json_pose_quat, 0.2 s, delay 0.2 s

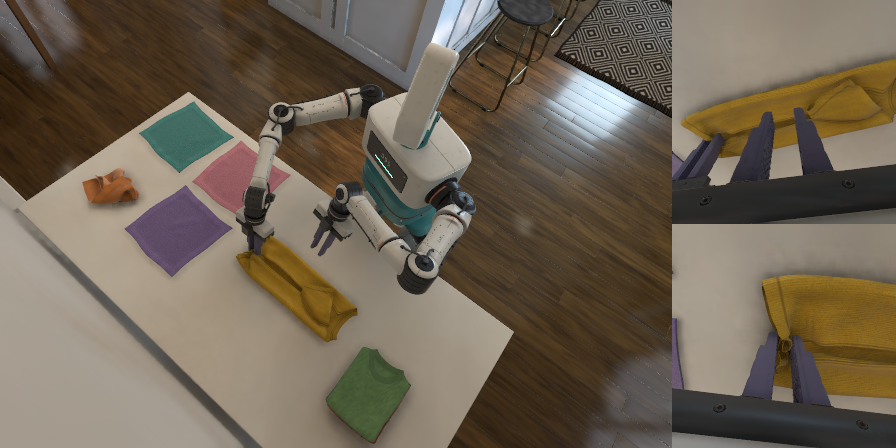R 597 -52 817, 17 14 -98, -35 93 7, 17. L 428 90 925, 37 7 -92, -19 98 0, 25. Base. Camera 750 545 2128, -31 -37 -88, -86 50 9
{"right": {"position": [0.597, -0.052, 0.817], "rotation": [0.096, -0.176, 0.978, 0.056], "gripper": 0.017}, "left": {"position": [0.428, 0.090, 0.925], "rotation": [0.193, -0.096, 0.976, 0.018], "gripper": 0.025}, "base": [0.000, 0.000, 0.000]}

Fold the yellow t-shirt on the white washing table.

{"right": {"position": [0.594, -0.045, 0.814], "rotation": [0.094, -0.175, 0.979, 0.053], "gripper": 0.004}, "left": {"position": [0.429, 0.090, 0.925]}}
